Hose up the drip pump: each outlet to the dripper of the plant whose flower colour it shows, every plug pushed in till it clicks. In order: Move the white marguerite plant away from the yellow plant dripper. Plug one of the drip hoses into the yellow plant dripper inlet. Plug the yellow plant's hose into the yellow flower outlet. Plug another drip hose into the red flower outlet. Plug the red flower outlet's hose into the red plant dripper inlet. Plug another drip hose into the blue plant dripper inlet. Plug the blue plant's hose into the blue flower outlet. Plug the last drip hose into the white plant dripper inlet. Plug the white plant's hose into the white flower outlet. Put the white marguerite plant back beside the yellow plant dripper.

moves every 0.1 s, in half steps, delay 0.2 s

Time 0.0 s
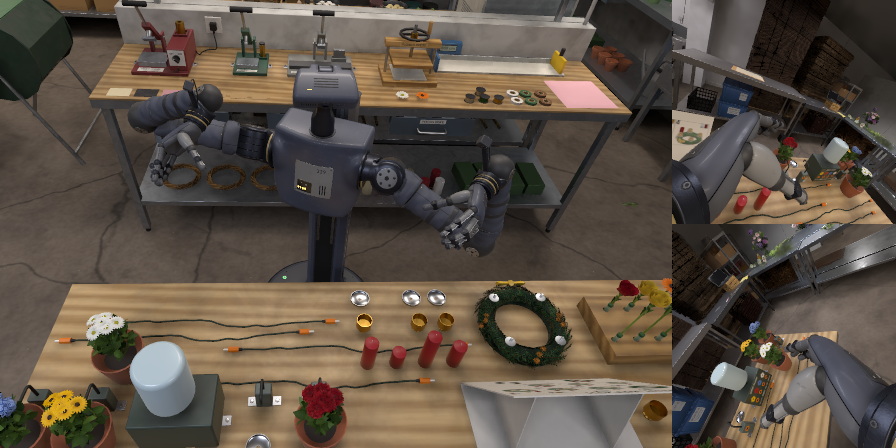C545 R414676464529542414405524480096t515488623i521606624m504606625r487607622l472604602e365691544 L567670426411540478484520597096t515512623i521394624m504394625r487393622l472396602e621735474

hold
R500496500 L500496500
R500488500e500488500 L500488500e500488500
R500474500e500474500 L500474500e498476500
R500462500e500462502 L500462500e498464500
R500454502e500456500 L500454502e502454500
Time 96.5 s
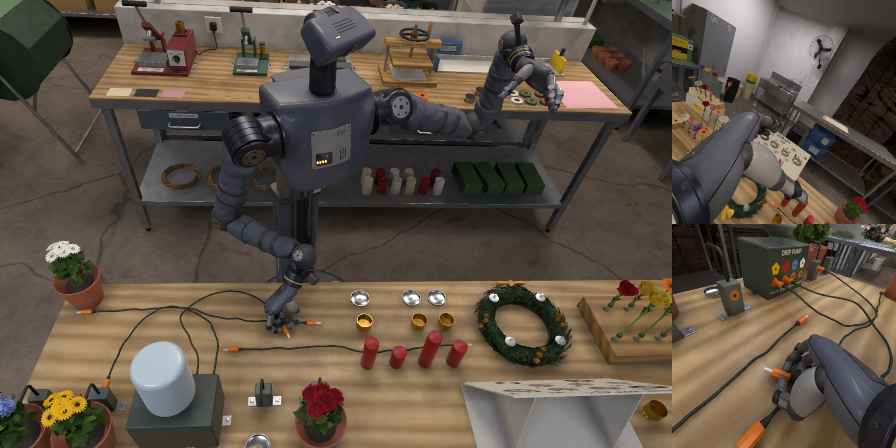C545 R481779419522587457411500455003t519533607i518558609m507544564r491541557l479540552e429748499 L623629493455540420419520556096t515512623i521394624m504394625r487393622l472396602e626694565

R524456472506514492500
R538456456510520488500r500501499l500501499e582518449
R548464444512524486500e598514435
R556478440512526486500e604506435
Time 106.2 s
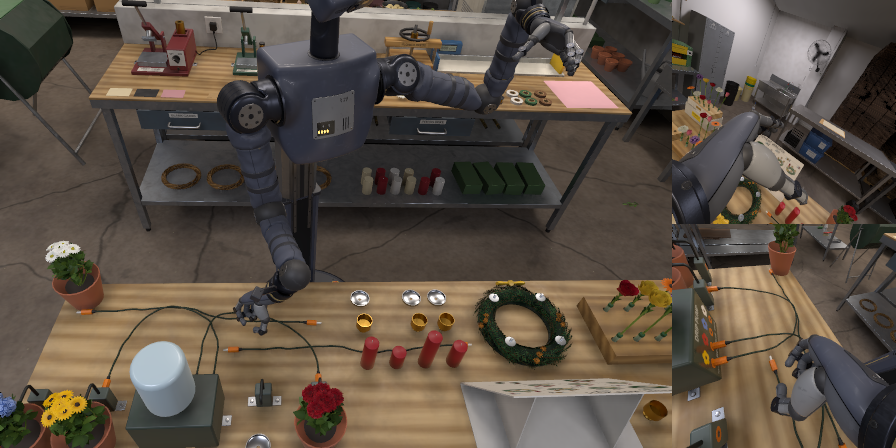C545 R459753402486589457425519563016t517526607i517569608m507544574r490540566l478539559e468725481 L623604493455540420419520556096t515512623i521394624m504394625r487393622l472396602e626669565

R488536508502532502500
R492536506502528502500
R496532506502526502500e506496482
R498526504502522500500e500496484
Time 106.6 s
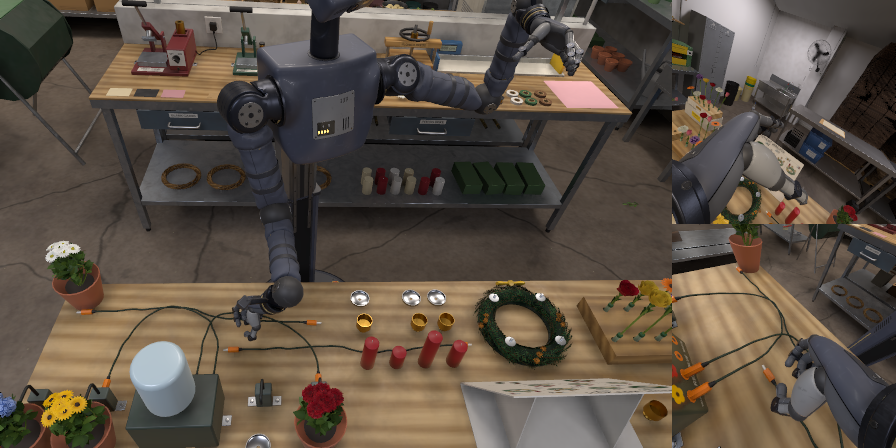C545 R454762404473589464445517582016t517526607i517569608m507544574r490540566l478539559e472724478 L623604493455540420419519556096t515512623i521394624m504394625r487393622l472396602e626669565

R496522504500518500500e502496486
R498518502500512500500e502498492
R500512502502508500500
hold
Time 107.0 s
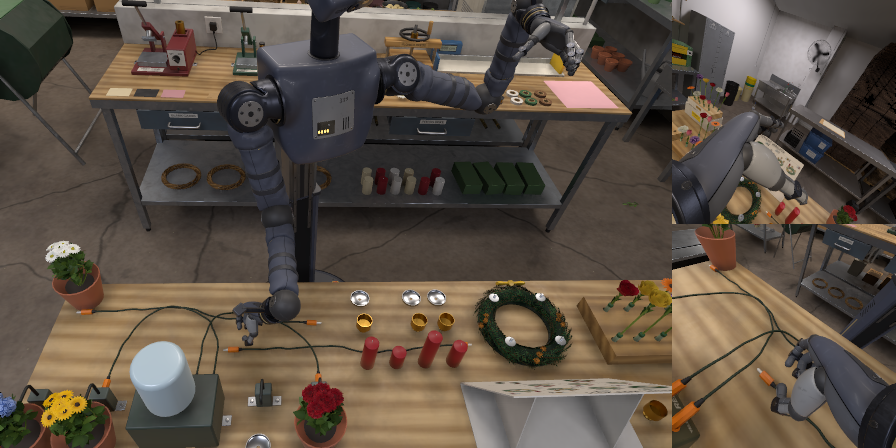C545 R454767405468589468457516589016t517526607i517569607m507544574r490540566l478539559e472723476 L623604493455540420419520556096t515512623i521394624m504394625r487393622l472396602e626669565

R500500500500502500500
hold
hold
hold
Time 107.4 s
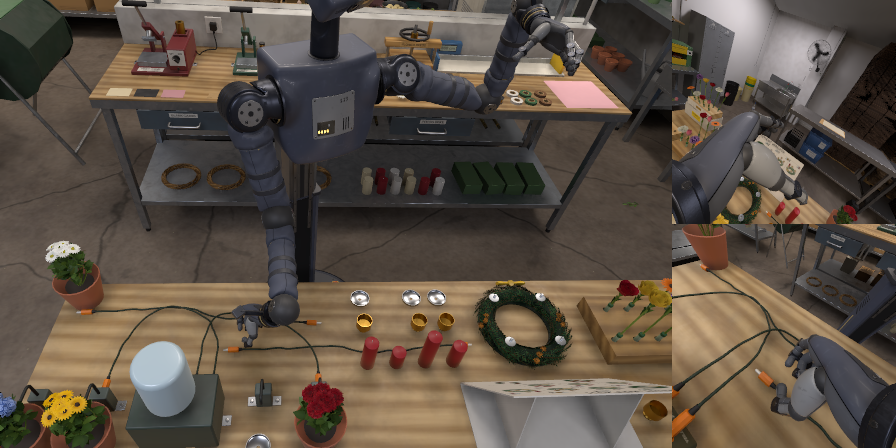C545 R454768406467589470459515590016t517526607i517569607m507544574r490540566l478539559e472723475 L623604493455540420419519556096t515512623i521394624m504394625r487393622l472396602e626669565

R494512496e484504496
R490524492e470506490
R484534488e464504486
R484538486500500498500e466502484
R484536488e470502484
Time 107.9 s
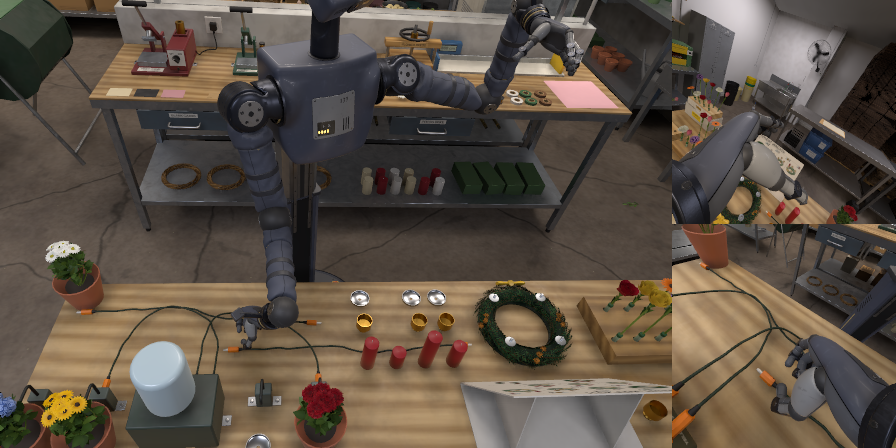C545 R452771404467589470459515590016t517526607i517569607m507544574r490540566l478539559e468724473 L623604493455540420419519556096t515512623i521394624m504394625r487393622l472396602e626669565

R488530490
R492522492
R496516494
hold
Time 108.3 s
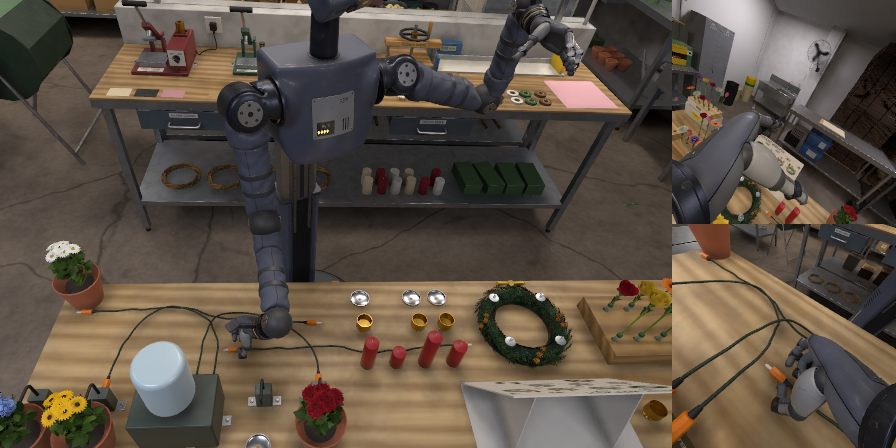C545 R449779402468590470459515590016t517526607i517569608m507544574r490540566l478539559e464724470 L623604493455540420419520556096t515512623i521394624m504394625r487393622l472396602e626669565

R498502500
hold
hold
Rt501504500i501496500
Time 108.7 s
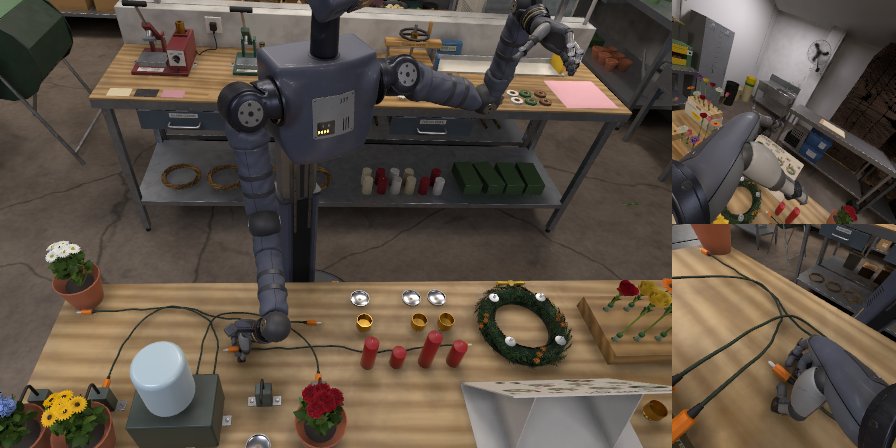C545 R449780401468590470459516590016t517526607i517569607m507544574r490540566l478539559e464724469 L623604493455540420419519556096t515512623i521394624m504394625r487393622l472396602e626669565

Ri501495500
Rt501504500
Ri500495500
Ri500495500
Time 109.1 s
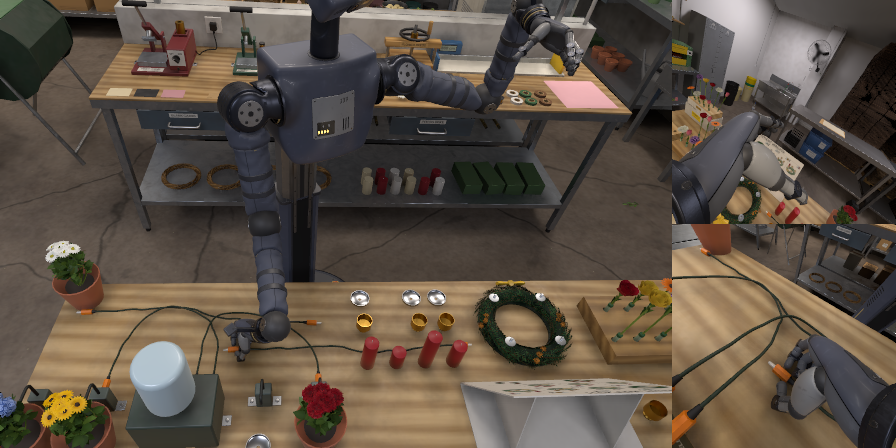C545 R449780401468590470459516590009t518530607i518564608m507544574r490540566l478539559e463724469 L623604493455540420419519556096t515512623i521394624m504394625r487393622l472396602e626669565

Rt500502500i500495500
Rt500503500i501495500
Rt500503500i501495500
Rt500503498i501496498
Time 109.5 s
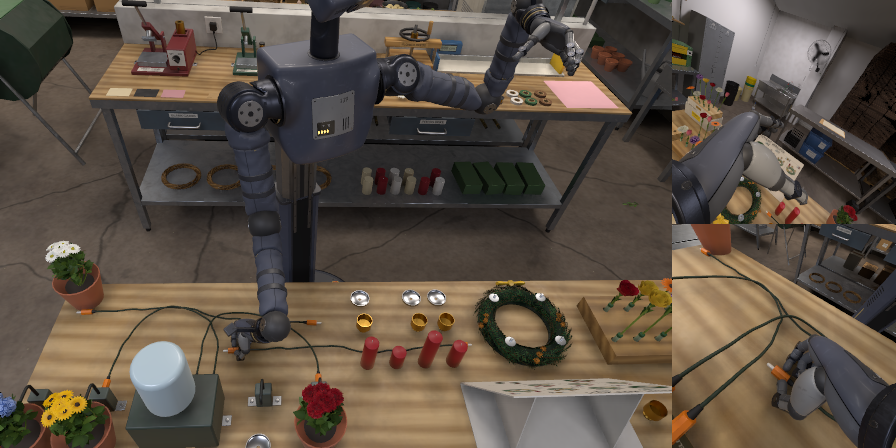C545 R449780401468590470459516590005t518532607i518559608m507544574r490540566l478539559e463724469 L623604493455540420419520556096t515512623i521394624m504394625r487393622l472396602e626669565

Rt501514492i502488492m500500498r500500498l501500498
Rt503523485i504480484m500500497r500500497
Rt504525483i506478483m500500497l501500497
Rt504526483m500500497r500500497
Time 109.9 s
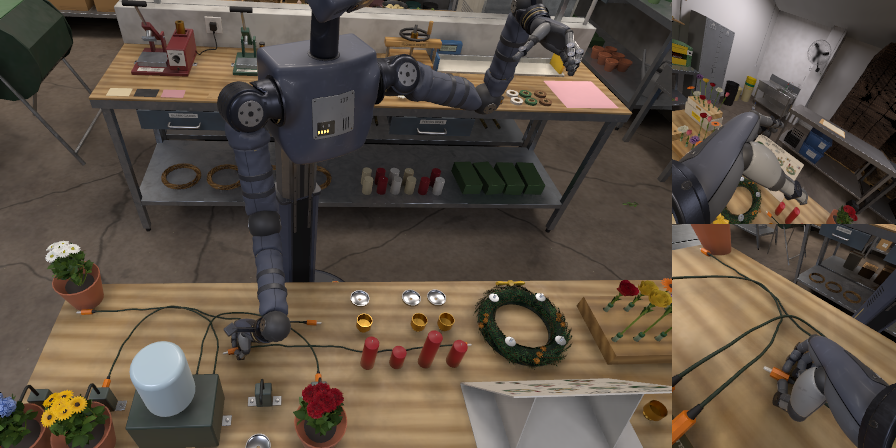C545 R449780401468590470459516590004t517532607i518558608m507544572r490540564l479539557e464724469 L623604493455540420419519556096t515512623i521394624m504394625r487393622l472396602e626669565

Rt503522486i504481487m500500497r500500497l501500498
Rt502518489i503484491m500500497l500500498
Rt502514491i503488494m500500497r500500497l500500498
Ri502488494m500500497l500500498
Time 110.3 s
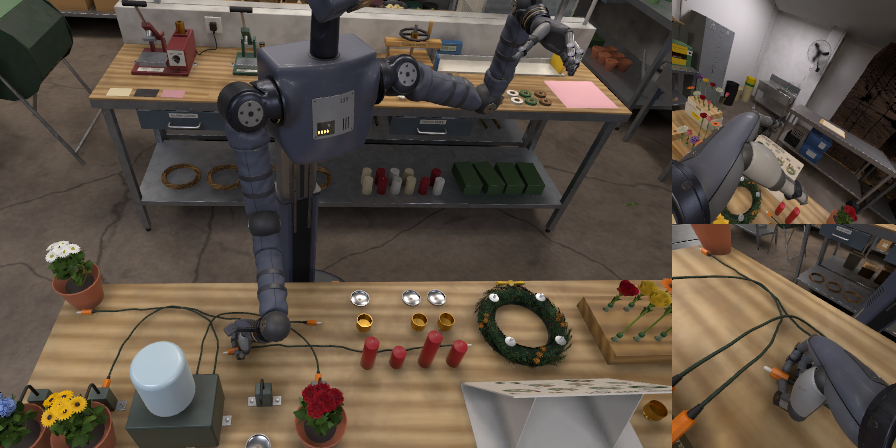C545 R449780401468590470459516590004t517532608i519558608m507544568r490540561l479539555e464724469 L623604493455540420419520556096t515512623i521394624m504394625r487393622l472396602e626669565

Ri500488493m500500497r500500497l500501498
R498498500
R498488500t503512493i499486491m500500497r499501498l500501498
R498476500
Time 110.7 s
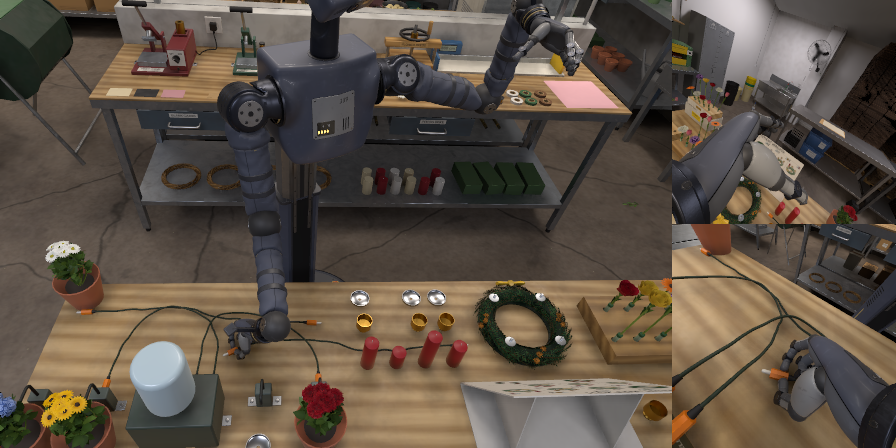C545 R449780401468590470459516590003t517534606i522559609m507544565r491540558l479540553e463724469 L623604493455540420419520556096t515512623i521394624m504394625r487393622l472396602e626669565

R496460502498496500500t503513493i499485490m500501498l500501499
R490446504498488500500t503514493r500501499
R474436504500482500500t504514492i500484489e490506526
R454432504500476498500t504516491i501483488r500502499e492506530
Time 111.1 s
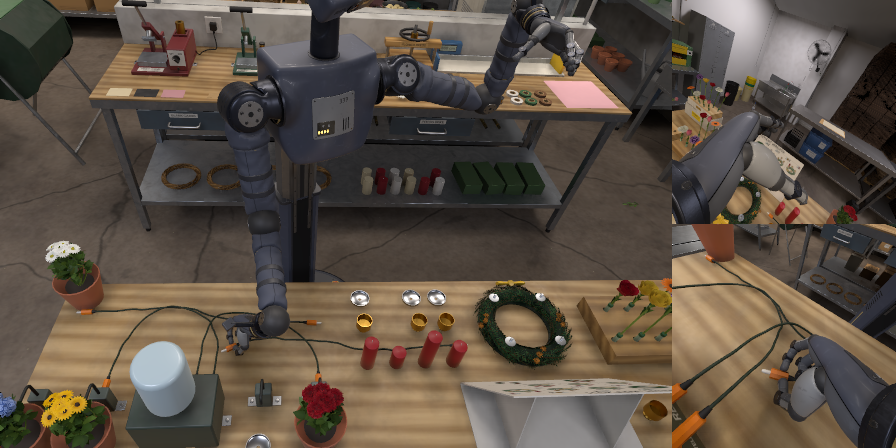C545 R447770402470589467454517587003t517533607i521558609m507545562r490541557l478541551e462724472 L623604493455540420419519556096t515512623i521394624m504394625r487393622l472396602e626669565

R432438504498472498500t504519488i502481486e468508532
R412448501498468500500t503522486i505480485
R398458499498468500500t503524484i506478483
R394466499500470498500t502521487i504481486r500501499l500501499
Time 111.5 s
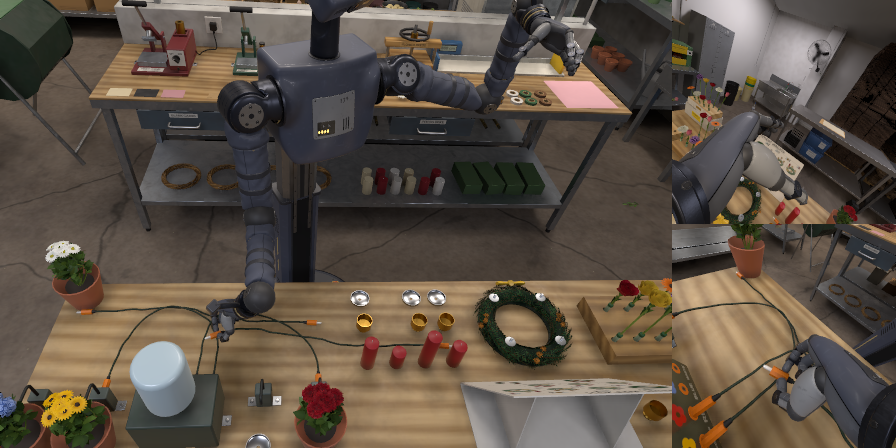C545 R435758402477589461439518577004t519533607i518558609m507545562r490543556l478541551e455726479 L623604493455540420419519556096t515512623i521394624m504394625r487393622l472396602e626669565

R396468499500470498500t502516491i504484490m500501499r500501498e414494525
R396470499498470500500t501513493i503487492e412490527
R396474497498470500500r499500500e418486527
R394478495498470498500e422480523
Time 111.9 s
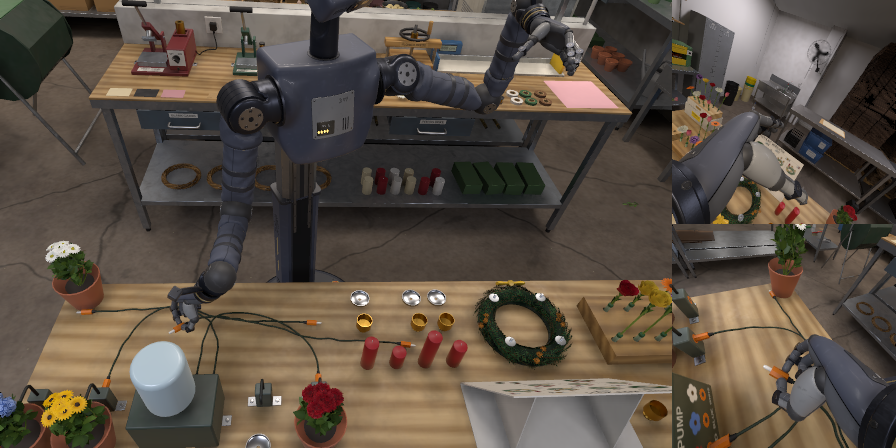C545 R412751402488589457423519561004t519533607i518558609m507546562r490544555l478542550e437725484 L623604493455540420419520556096t515512623i521394624m504394625r487393622l472396602e626669565

R392482493500470498500e424476521
R392486491500470498500t501515492i503486491m500499501e428474519
R392488489500472498500t502517490i504484489e432470516
R392486489498472498500t502520488i504482487l500499501e434468514
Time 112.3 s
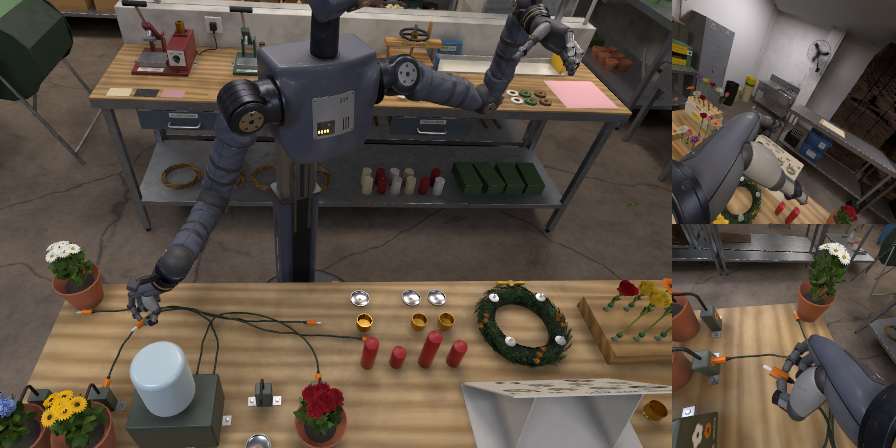C545 R390747400500589455412521542004t519533607i518558609m507546562r489543555l478542550e420720489 L623604493455540420419520556096t515512623i521394624m504394625r487393622l472396602e626669565

R392486485498470498500t502522486i505480485e434464508
R394488479500470498500t502525484i505478483
R404492467500470498500t503527481i506476480l501500500
R414496457500472498500
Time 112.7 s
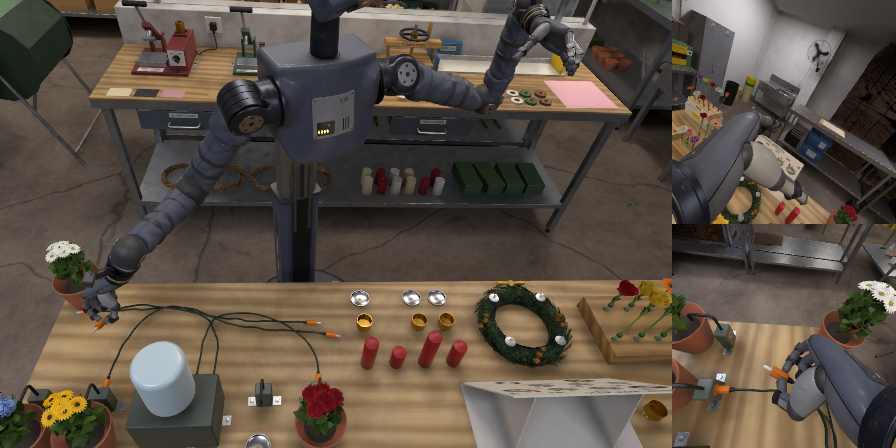C545 R365744396513589456405523519004t519533607i518558608m507545562r489543556l477541551e406713490 L623604493455540420419520556096t515512623i521394624m504394625r487393622l472396602e626669565

R428500453500476500500
R440500456500480500500e462464458
R450500462500484500500
R458500468500486500500
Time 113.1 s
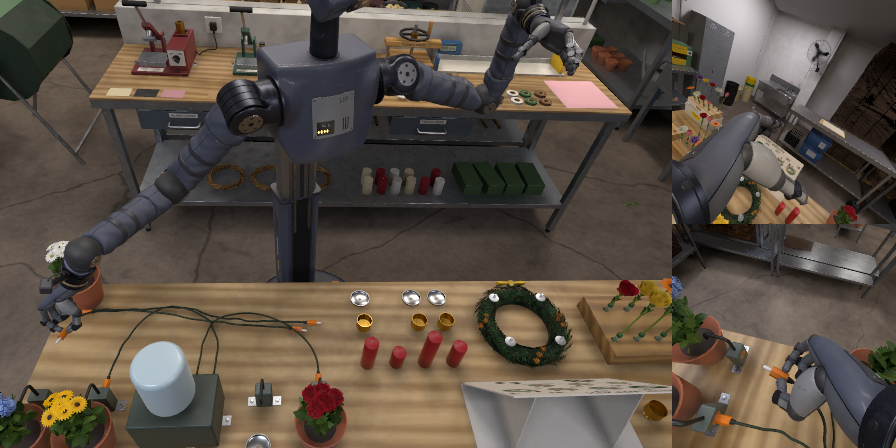C545 R350744387521589459403524502004t519533608i518558608m507545562r489543556l478542551e397705482 L623604493455540420419520556096t515512623i521394624m504394625r487393622l472396602e626669565

R468502474500488500500
R476502480500492500500
R486500488
L500500500
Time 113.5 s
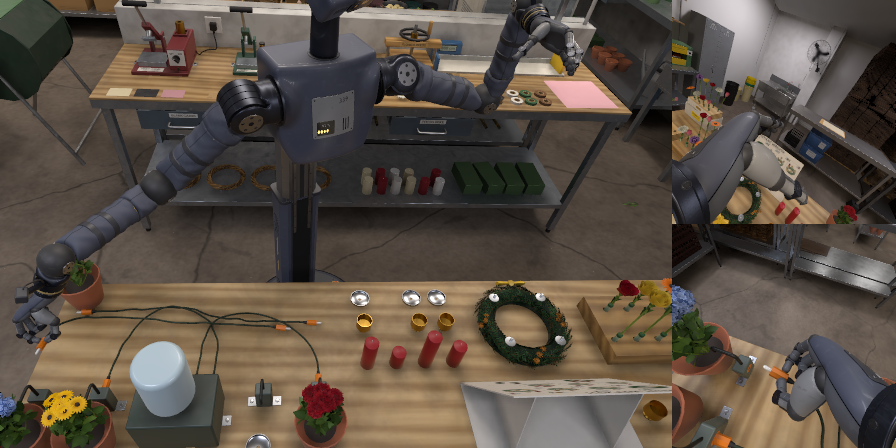C545 R344744382525589461403525494004t519533608i518558608m507545562r489543556l478542551e393700475 L623604493455540420419520556096t515512623i521394624m504394625r487393622l472396602e626669565

hold
R502500502500500500500
hold
hold
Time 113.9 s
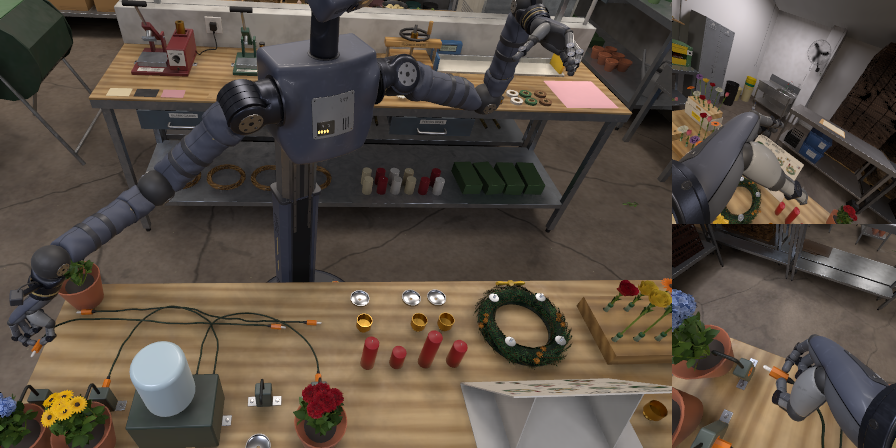C545 R343744381525589461403524494004t519533608i518558608m507545562r489543556l478542551e393699474 L623604493455540420419519556096t515512623i521394624m504394625r487393622l472396602e626669565

R500504500 L500502500
R500512500e498510500 L500512500e500512500
R500528500e498526500 L500528500e500528502
R500542502e500540500 L500542500e500542500
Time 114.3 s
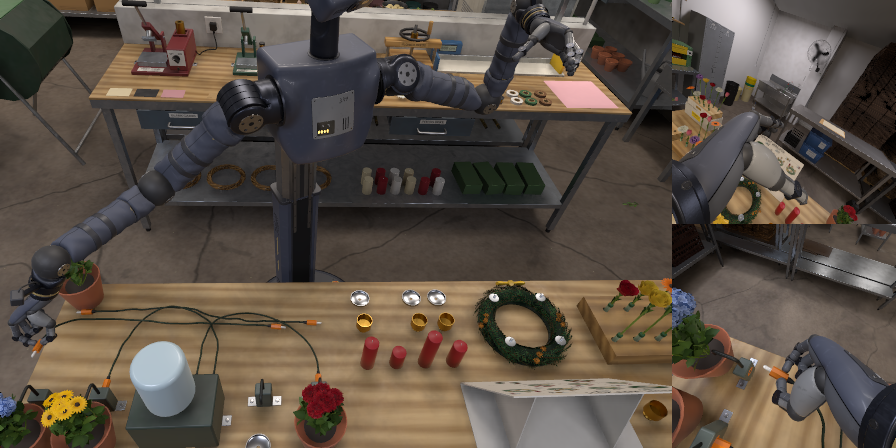C545 R343745381525589461403524494004t519533608i518558608m507545562r489543556l478542551e393700474 L623605493455540420419520556096t515512623i521394624m504394625r487393622l472396602e626670565

R500552500e502544500 L500552500e498552494
R500550500e502544498 L500550500e498552494
R500542500e500542500 L500542500e500544498
R500538500e500540500 L500540500e500540502
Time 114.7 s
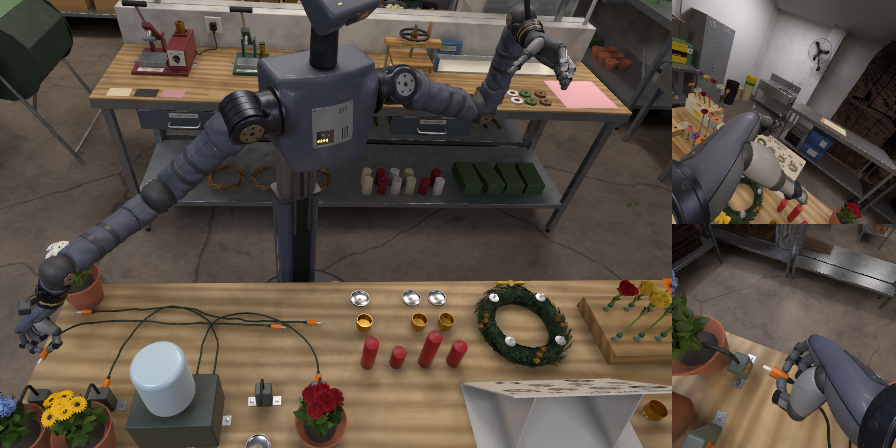C545 R343757381525589461403524494004t519533608i518558608m507545562r489543556l478542551e393709474 L623617493455540420419520556096t515512623i521394624m504394625r487393622l472396602e626680564

R500536500e498540500 L500538502e500538502
R500538500e500540500 L500538502e500538502
R500538500e500540500 L500538500e500538500
R500536500e498538500 L500534498e502534502
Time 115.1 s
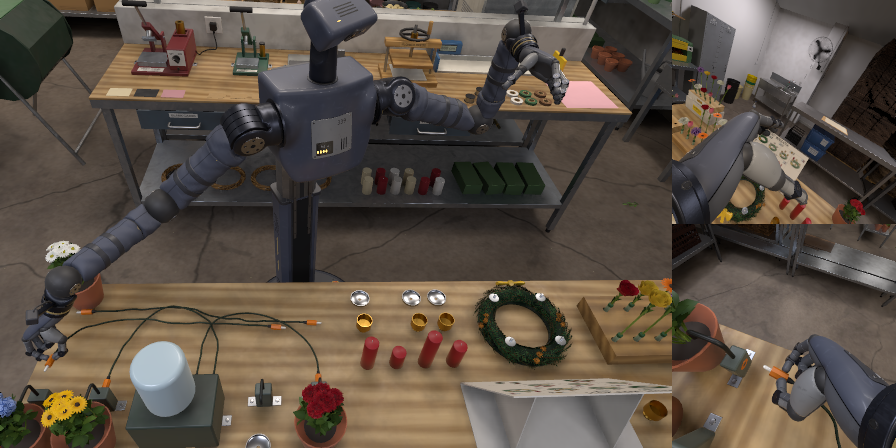C545 R343764381525589461403524494004t519533608i518558608m507545562r489543556l478542551e393718474 L623624493455540420419520556096t515512623i521394624m504394625r487393622l472396602e626689564

R500524500e496534502 L500524500e504522506
hold
hold
hold
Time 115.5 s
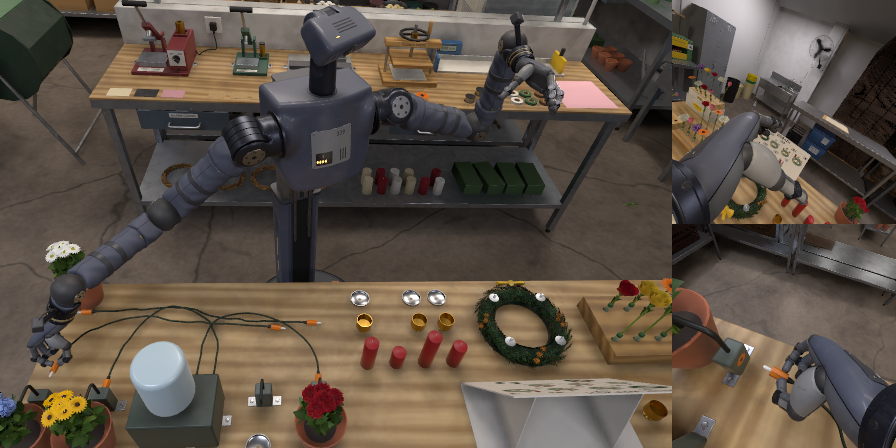C545 R343769381525589461403524494004t519533608i518558608m507545562r489543556l478542551e392725474 L623629493455540420419519556096t515512623i521394624m504394625r487393622l472396602e626694565

hold
hold
R500502492504492498500
R500502482506486496500 L500500500
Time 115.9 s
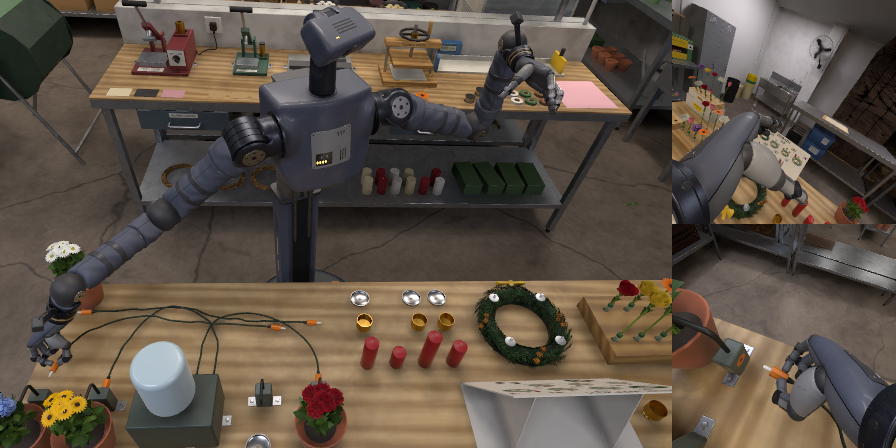C545 R343769381525589462403525494004t519533608i518558608m507545562r489543556l478542551e392724474 L623629493455540420419520556096t515512623i521394624m504394625r487393622l472396602e626694565

R498500474506484496500
R498502472504486498500
R500500474502492498500
R500500480502496500500
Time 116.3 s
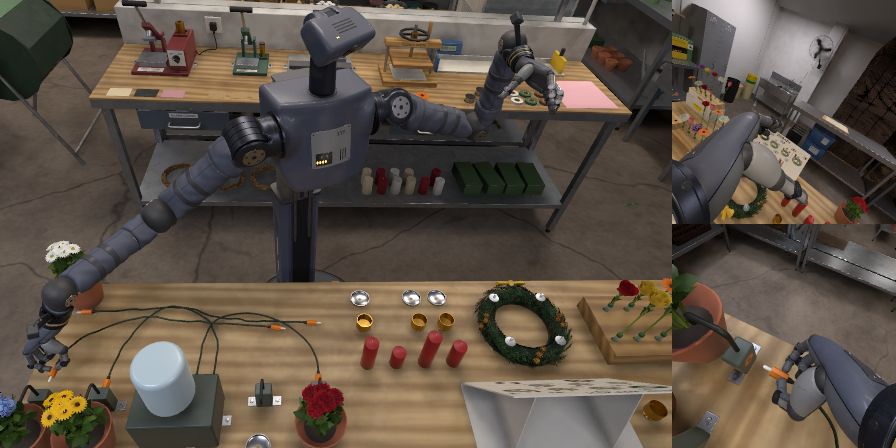C545 R343770376531590468405527484004t519533608i518558608m507545562r489543556l478542551e391720468 L623629493455540420419520556096t515512623i521394624m504394625r487393622l472396602e626694565

R500500484
R500500488t502527480i506476481
R502498488
R502500488
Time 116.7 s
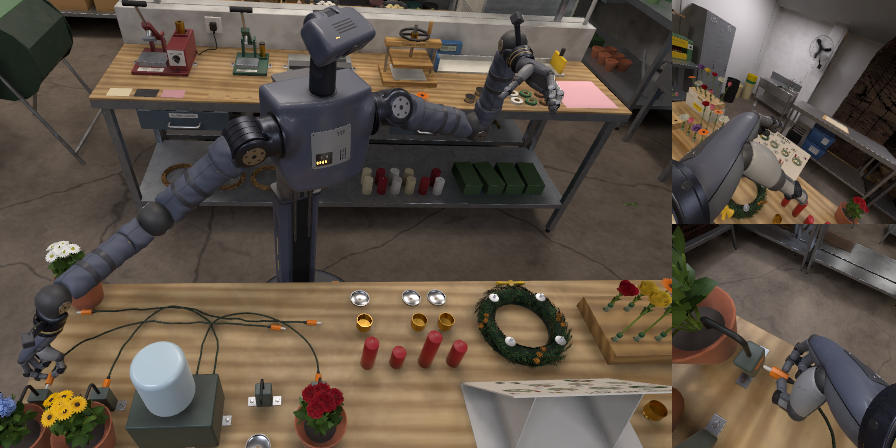C545 R343770373531590469405527483004t519533608i518558608m507545562r489543556l478542551e391718464 L623629493455540420419520556096t515512623i521394624m504394625r487393622l472396602e626694565

R502500486t502525481i506477482
R504498484t501521485i505480486m500501499l500501499
R506498484t500517489i503484490m500501498r500501498
R506496480m500501499r500501499
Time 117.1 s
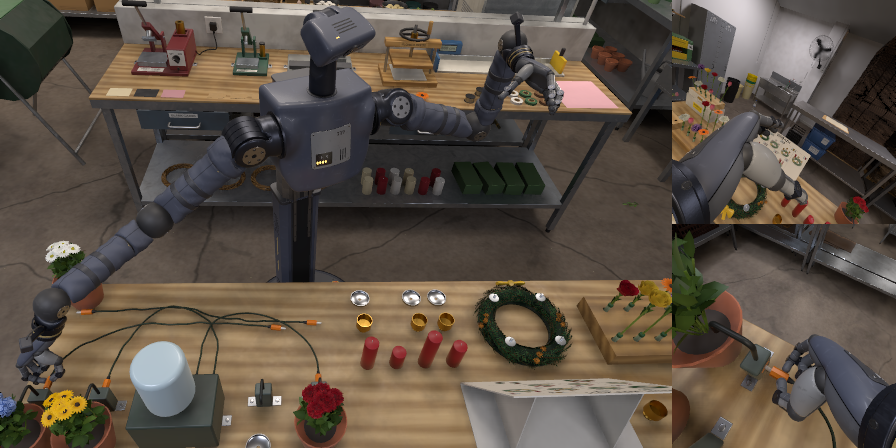C545 R344770371531590469405527484004t519533608i518558608m507545562r489543556l478542551e391718461 L623629493455540420419520556096t515512623i521394624m504394625r487393622l472396602e626694565

R510496476t501519487i504481487
R512496474t504521486i504478484m500499501r500500501l501499501
R514496478t505523485i504476481 L504502498
R514492478t507525483i506474479
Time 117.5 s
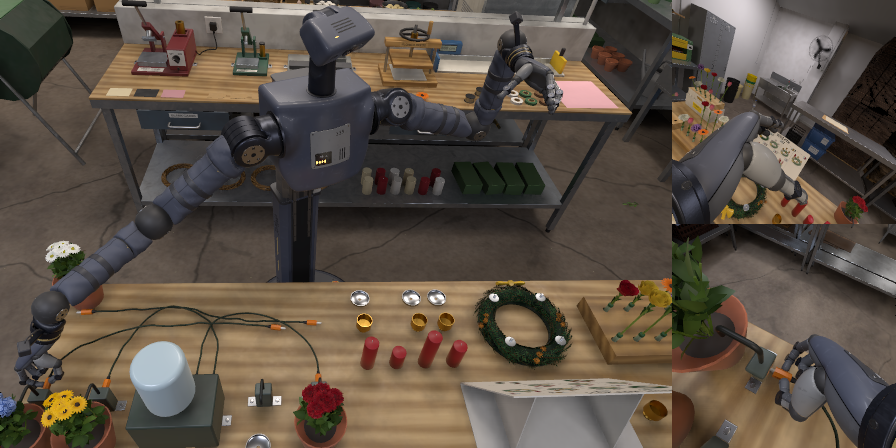C545 R344770369531590470405528485003t514534606i518559609m507546561r489544555l478542550e392717458 L622629493455540420419520556096t515512623i521394624m504394625r487393622l472396602e626694565

R516492478m500500501
R516490476t506524483 L504502496
R516490476498496500500
R518490476
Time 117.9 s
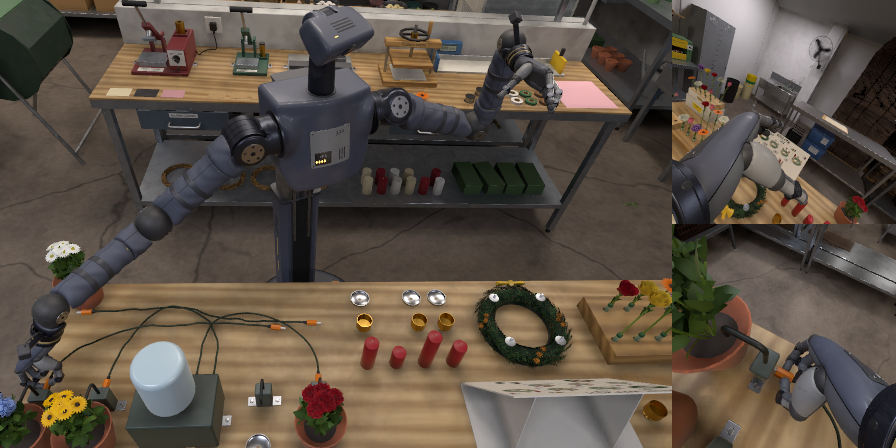C545 R345770368531590470405528485002t515536605i518560609m507545562r489544556l478542551e392717457 L622629494454540420419520556096t515512623i521394624m504394625r487393622l472396602e626694565

R518490476
R518490478
L508504494
hold
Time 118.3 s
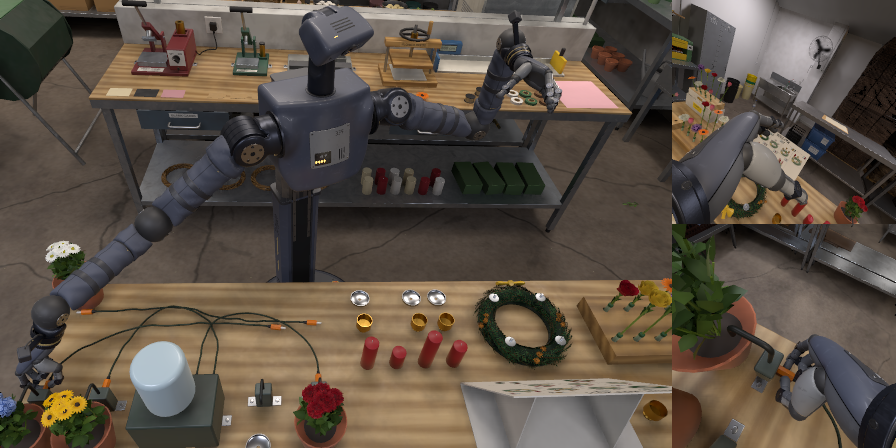C545 R346770367531590470405528485001t516538605i518562609m507545563r489544556l478542551e393716457 L622629494455540420419520556096t515512623i521394624m504394625r487393622l472396602e626694565

hold
R508494492t504517490i505477486
R502500500t501506497i501491497
R504500500t500499500i500501500
R504500500t500498499i500502500 L504502496
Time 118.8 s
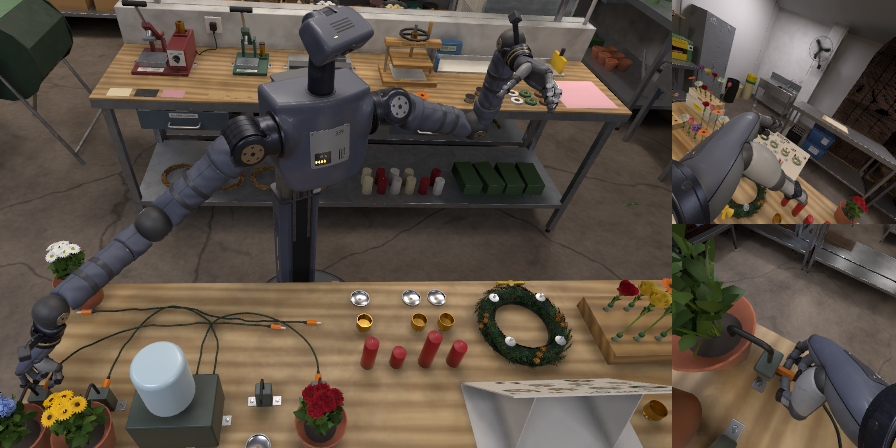C545 R345770367532590469405528484001t516537605i518562609m507545563r489544556l478542551e393717457 L622629494455540420419520556096t515512623i521394624m504394625r487393622l472396602e626694565

Rt500496501i500503500
R502502500500500500500t500495501i500503500 L500500496
Rt500492502i499504499m500499505r500498503l500498504
R500498502m500499506r501496504l500499503
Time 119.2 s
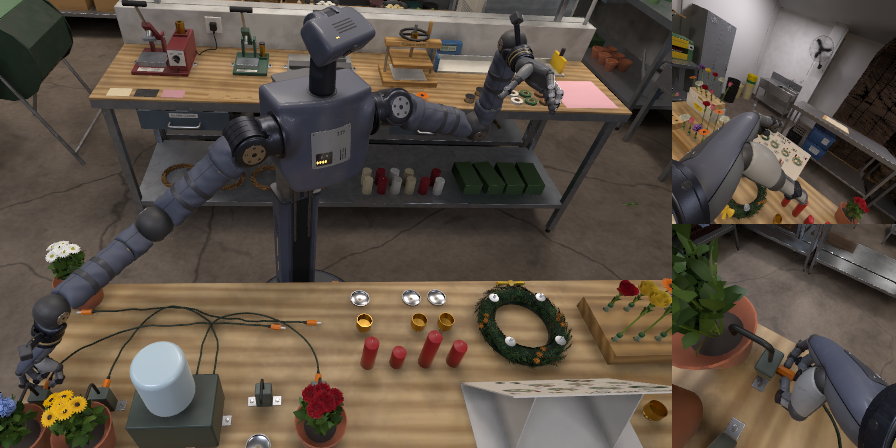C545 R346770367532590469405528483007t516534606i517566609m507545563r489544556l478542551e393717458 L623629493455540420419519555096t515512623i521394624m504394625r487393622l472396602e626694565

R494488506t501495501i500500499m500500506r500498504l501498506 L500500500
R494474510t501498500m499500506r500498504l501500504
R510462514496500502500m499500505r500500506
R532458514492500504500m500499504l500500502 L500500502
